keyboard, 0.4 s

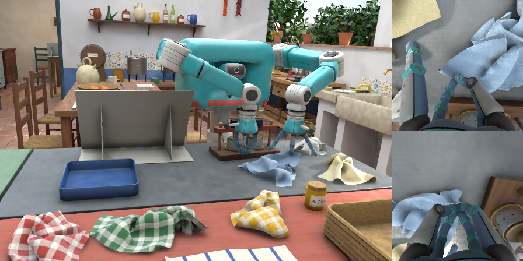R 194 391 1170, -1 100 0, 30 0 95, 0, tips 0 -6 122, 7 0 124, 0 7 123, -9 0 122. L 373 390 1186, 1 100 0, -36 0 -93, 0, tips 0 3 124, 85 0 118, 0 -9 124, -80 0 120. Base. Camera 452, 1 26 96, 100 -4 0

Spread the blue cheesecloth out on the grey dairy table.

R> d1 s1 q11 thumb 0 -2 1 index 7 0 3 middle 0 5 3 ring -2 0 2 L> d4 r6 s1 q7
